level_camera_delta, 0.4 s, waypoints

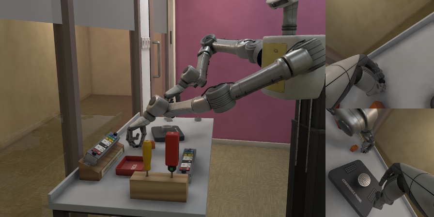R 45 393 1779, -5 99 13, -94 0 -34, 8, tips 17 33 122, 19 68 124, 7 47 80, -11 43 71. L -135 509 1546, 0 100 0, 100 0 -3, 14, tips 16 -36 134, 26 -66 136, 7 -66 136, -11 -43 71. Base. Camera 1325, 0 21 98, 100 2 0

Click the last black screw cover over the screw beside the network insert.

R500500500500500500499t500500500i500500500m500500500r500500500 L500501500500500500486t501490497i499506498m500505498r500500497 B500500500
